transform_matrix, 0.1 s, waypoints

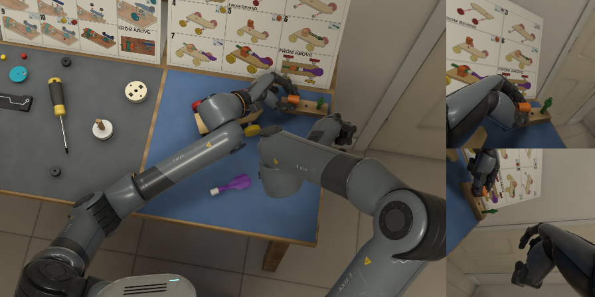R 555 -235 152, 23 -73 -64, 96 6 27, 14, tips 17 25 108, 26 67 109, 6 44 75, -13 40 67. L 681 -99 45, 10 -81 -59, -99 -10 -2, 13, tips 17 -30 123, 25 -59 125, 6 -61 124, -13 -40 60. Camera 51 -93 1289, 35 9 -93, 26 -97 0
right matrix: 0.157 0.961 0.228 0.555 0.679 0.063 -0.732 -0.235 -0.717 0.270 -0.642 0.152; gripper: 0.014; thumb: 0.017 0.025 0.108; index: 0.026 0.067 0.109; middle: 0.006 0.044 0.075; ring: -0.013 0.040 0.067
left matrix: 0.040 -0.995 0.095 0.681 -0.585 -0.100 -0.805 -0.099 0.810 -0.024 -0.585 0.045; gripper: 0.013; thumb: 0.017 -0.030 0.123; index: 0.025 -0.059 0.125; middle: 0.006 -0.061 0.124; ring: -0.013 -0.040 0.060

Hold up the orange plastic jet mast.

right matrix: 0.161 0.960 0.227 0.555 0.681 0.058 -0.730 -0.235 -0.714 0.273 -0.645 0.152; gripper: 0.063; thumb: 0.017 -0.010 0.122; index: 0.029 0.102 0.124; middle: 0.006 0.044 0.074; ring: -0.013 0.040 0.066
left matrix: 0.040 -0.994 0.099 0.681 -0.592 -0.103 -0.799 -0.099 0.805 -0.027 -0.593 0.045; gripper: 0.000; thumb: 0.021 -0.060 0.111; index: 0.024 -0.043 0.118; middle: 0.006 -0.046 0.117; ring: -0.013 -0.041 0.058
